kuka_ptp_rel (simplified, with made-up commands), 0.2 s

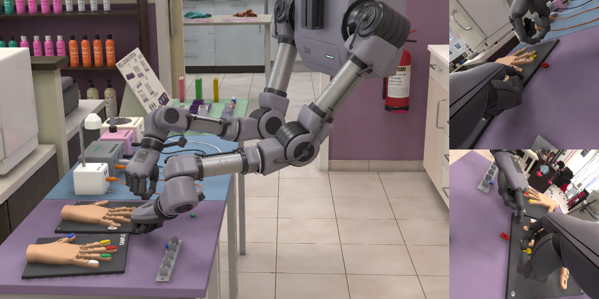R joints 16 -10 90 15 -77 -40, 547 -132 45, 1 2 -100, 75 66 2, 0, tips 16 38 109, 22 55 109, 5 43 74, -11 40 66, -27 37 59. L joints 30 -11 59 39 -68 -66, 584 21 -3, 3 -25 -97, -45 86 -24, 0, tips 27 -83 88, 27 -115 119, 5 -41 64, -11 -37 59, -27 -37 55. Torso joints 498. Base. Camera 1002 1589 739, -36 -89 -30, -92 38 -2

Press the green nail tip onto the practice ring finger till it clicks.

L: PTP_REL {A1 -0.25, A2 0.09, A3 0.12, A4 0.11, A5 0.04, A6 -0.15}
